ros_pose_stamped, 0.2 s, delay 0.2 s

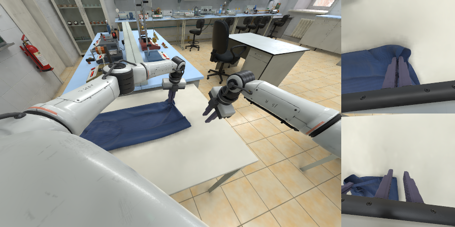R 571 93 901, 17 25 -95, -69 -66 -30, 29. L 638 355 850, 4 18 -98, 70 -71 -10, 5. Base. Head 32 46. Camera 138 43 1336, 59 37 -72, 53 -85 0
right_pose: {position: {x: 0.5709, y: 0.0929, z: 0.9010}, orientation: {x: -0.910, y: 0.384, z: -0.027, w: 0.151}}
right_gripper: {position: 0.0291}
left_pose: {position: {x: 0.6382, y: 0.3554, z: 0.8504}, orientation: {x: -0.923, y: -0.374, z: -0.053, w: 0.078}}
left_gripper: {position: 0.0045}
base: {forward: 0.0000, left: 0.0000, turn_left: 0.000}
head: {pan: 0.558, tilt: 0.801}

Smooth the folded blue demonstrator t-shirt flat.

right_pose: {position: {x: 0.5708, y: 0.0928, z: 0.9010}, orientation: {x: -0.910, y: 0.385, z: -0.027, w: 0.151}}
left_pose: {position: {x: 0.6382, y: 0.3548, z: 0.8440}, orientation: {x: -0.928, y: -0.361, z: -0.051, w: 0.077}}
left_gripper: {position: 0.0023}
